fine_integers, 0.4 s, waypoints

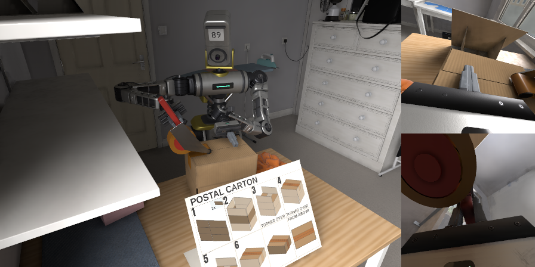R 524 -299 1110, 100 10 0, -9 87 49, 22. L 488 -54 967, 94 9 -32, 11 -99 4, 0. Base. Camera 1409 -388 1495, -88 18 -44, 21 98 -2
52406,-29897,111045,3262,15542,4787,2186,48850,-5371,96739,-25204,-1731,-18095,0,0,0,0

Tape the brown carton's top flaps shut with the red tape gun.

51887,-23842,110810,3101,15622,4636,14,45888,-5921,97492,-24249,-1455,-19013,3384,-1,2,1
